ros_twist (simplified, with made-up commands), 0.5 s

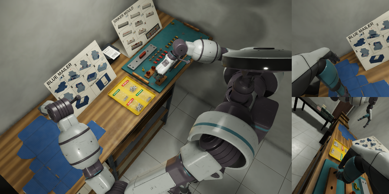R 477 -256 77, 19 2 -98, 31 95 8, 3, tips 22 41 153, 24 75 155, 8 54 93. L 728 371 264, 0 0 -100, -100 0 0, 119, tips 21 13 152, 30 -130 154, 6 -130 154. Base. Camera 91 633 1342, 26 -47 -84, -86 -52 3

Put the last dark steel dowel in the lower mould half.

right_twist: {linear: {x: -0.004, y: 0.002, z: -0.025}, angular: {x: 0.01, y: -0.01, z: 0.00}}
right_gripper: {position: 0.003}
right_thumb: {thumb_x: 0.000, thumb_y: 0.000, thumb_z: 0.000}
right_index: {index_x: 0.000, index_y: 0.000, index_z: 0.000}
right_middle: {middle_x: 0.000, middle_y: 0.000, middle_z: 0.000}
left_twist: {linear: {x: 0.000, y: 0.000, z: 0.000}, angular: {x: 0.00, y: 0.00, z: 0.00}}
left_gripper: {position: 0.119}
left_thumb: {thumb_x: 0.000, thumb_y: 0.000, thumb_z: 0.000}
left_index: {index_x: 0.000, index_y: 0.000, index_z: 0.000}
left_middle: {middle_x: 0.000, middle_y: 0.000, middle_z: 0.000}
cmd_vel: {linear: {x: 0.000, y: 0.000}, angular: {z: 0.000}}
